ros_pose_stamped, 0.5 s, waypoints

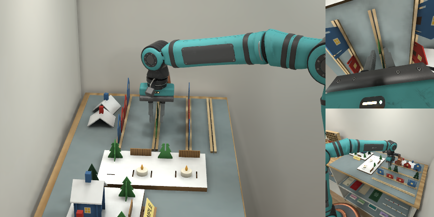R 568 -466 75, 0 0 -100, 97 -25 0, 24. Base. Camera 916 1109 893, -21 -88 -44, -98 22 2
pose: {position: {x: 0.5678, y: -0.4660, z: 0.0750}, orientation: {x: 0.789, y: 0.614, z: 0.000, w: 0.001}}
gripper: {position: 0.0236}
base: {forward: 0.0000, left: 0.0000, turn_left: 0.000}

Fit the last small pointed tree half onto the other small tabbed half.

pose: {position: {x: 0.5681, y: -0.4664, z: 0.0779}, orientation: {x: 0.792, y: 0.611, z: 0.000, w: 0.002}}
gripper: {position: 0.0000}
base: {forward: 0.0001, left: 0.0003, turn_left: 0.000}
